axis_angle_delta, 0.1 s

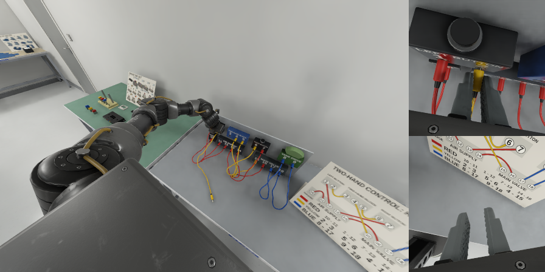R 513 -381 344, 23 11 -97, 48 -88 1, 20. L 677 396 174, 48 4 -87, 8 -100 0, 11. Base. Head 39 46. Camera 107 50 809, 54 44 -72, 63 -78 0

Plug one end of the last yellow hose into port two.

right position: 0.4 0.1 -0.2; rotation: -0.17 0.99 0.01 0.2
left position: 1.3 0.1 -0.1; rotation: 0.03 -1.00 0.06 1.4; gripper: 0.0
base: 0.0 0.0 0.0
head: -0.1 0.0
